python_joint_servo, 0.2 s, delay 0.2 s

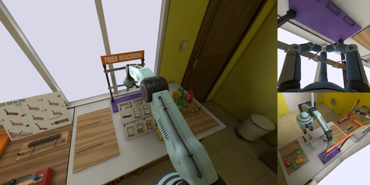R joints 0 59 45 4 52 -94, 769 12 988, 34 6 -94, -4 100 5, 13, tips 0 -15 132, 12 7 132, -12 7 132. Torso joints 318. Base. Camera 47 180 1578, 70 -26 -66, -35 -94 0
arm.servo_j([0.003, 1.038, 0.778, 0.075, 0.906, -1.644])
arm.gripper.move(0.013)
arm.move_thumb(0.000, -0.015, 0.132)
arm.move_index(0.012, 0.007, 0.132)
arm.move_middle(-0.012, 0.007, 0.132)
torso.move(0.318)
base.move(0.000, 0.000, 0.000)

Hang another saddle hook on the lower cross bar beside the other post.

arm.servo_j([0.004, 1.004, 0.824, 0.076, 0.895, -1.647])
arm.move_index(0.013, 0.007, 0.132)
arm.move_middle(-0.013, 0.007, 0.132)
